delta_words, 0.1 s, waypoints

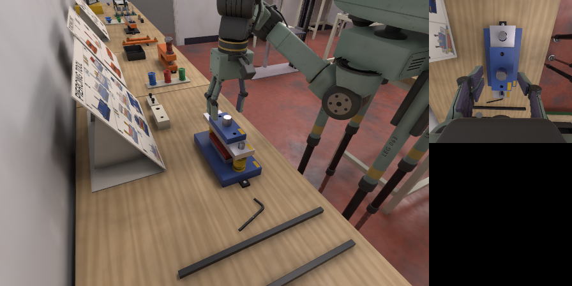R 39 310 516, -3 100 -1, 91 3 42, 68. Base. Camera 477, 2 64 77, 100 -3 0

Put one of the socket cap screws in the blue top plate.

R left 20 up 10 away 20 tipleft 3 close 39 B500500500
